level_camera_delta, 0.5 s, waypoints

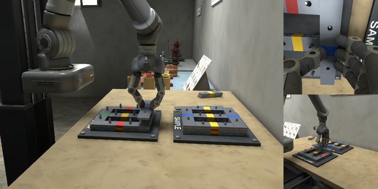R 20 247 888, 0 100 0, 99 0 -12, 15, tips 0 -21 176, 30 18 178, 0 18 178, -30 18 178. Base. Camera 334, 0 24 97, 100 1 0

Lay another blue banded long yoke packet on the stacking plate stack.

R500522500500500500485t500523490i500488496m500488495r500488495 B500500500
